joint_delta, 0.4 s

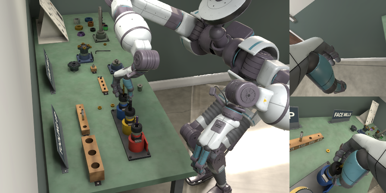R joints 155 20 -111 109 -81 107 -21, 658 -37 952, 0 1 -100, 21 -98 -1, 39, tips 17 26 153, 35 85 155, 9 86 155. L joints 141 86 -84 114 73 -83 44, 661 530 1035, 0 1 -100, -95 -31 0, 62, tips 21 -17 154, 34 -99 155, 9 -99 155. Torso joints 278. Camera 1293 1104 1851, -45 -69 -57, -85 53 4

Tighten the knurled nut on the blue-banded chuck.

R535520533513483516398509t502495500i499508500m500507500 L501501500501500499500501t500501500i500500500m500500500
